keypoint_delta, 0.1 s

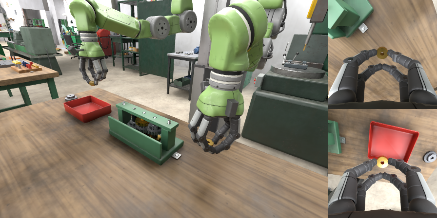R -279 193 660, 0 100 0, -90 0 43, 21, tips 18 -18 147, 18 19 147, -18 6 142, -18 -5 142. L 123 245 314, 0 100 1, 98 0 18, 22, tips 18 18 147, 18 -20 146, -18 -5 142, -18 6 142. Base. Camera 1176, 1 44 90, 100 -3 0

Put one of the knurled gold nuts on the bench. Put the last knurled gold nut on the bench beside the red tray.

R492508552485499502516499496t501520492i501471487m500487493r500513493 L505537496486499487515499509t500481492i500527488m500512494r500488494
